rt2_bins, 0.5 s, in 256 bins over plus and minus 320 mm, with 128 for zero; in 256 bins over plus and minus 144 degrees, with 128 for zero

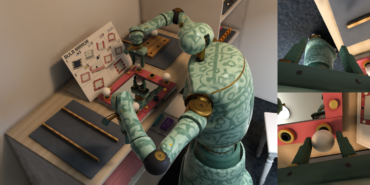R 512 -270 867, -1 1 -100, 94 -34 -1, 52. L 425 315 930, 1 0 -100, 49 -87 1, 72. Base. Camera 97 1177 2029, 21 -70 -68, -97 -24 -5

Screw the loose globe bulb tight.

0 128 128 128 128 128 179 134 128 128 128 128 128 128 88 128 128 128
